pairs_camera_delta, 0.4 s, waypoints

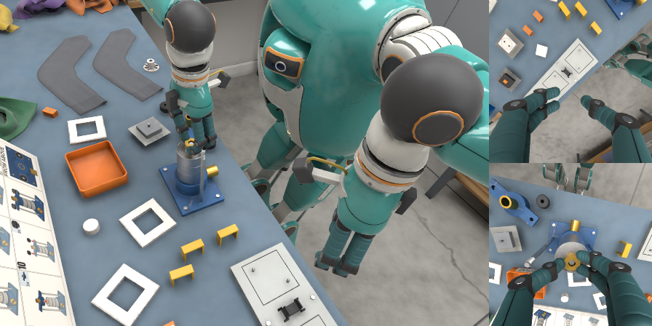R -106 -44 669, -12 65 75, 69 60 -41, 15, tips 0 -16 145, 12 16 146, -12 15 146. L 117 103 446, -12 65 75, 32 -69 65, 30, tips 0 24 145, 12 -24 147, -12 -24 147. Base. Camera 629, 12 -65 -75

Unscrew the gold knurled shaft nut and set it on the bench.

R: position x=+1 y=-1 z=-4 rotation rx=+5.7 ry=-31.5 rz=-36.3 grip=-15 thumb thumb_x=+0 thumb_y=+20 thumb_z=-9 index index_x=+0 index_y=-16 index_z=-6 middle middle_x=+0 middle_y=-13 middle_z=-5 | L: position x=+1 y=+0 z=+0 grip=+1 thumb thumb_x=+0 thumb_y=+1 thumb_z=+0 index index_x=+0 index_y=+0 index_z=+0 middle middle_x=+0 middle_y=+0 middle_z=+0 | base forward=+0 left=+0 turn_left=+0.0
